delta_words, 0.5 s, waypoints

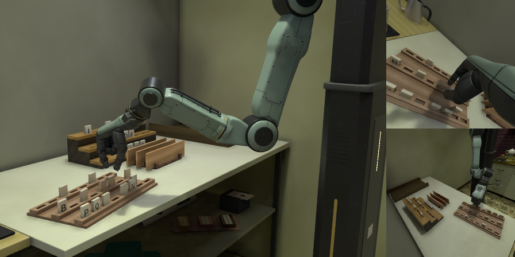R -240 368 1242, -4 100 3, -88 -5 48, 7, tips 20 37 148, 21 75 151, 8 52 89, -13 48 79. Base. Camera 477, 0 20 98, 100 -1 0

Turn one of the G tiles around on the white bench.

R right 4 down 27 near 90 tipnear 1 ccw 1 open 1t500500500i500500500m500500500r500500500 B500500500
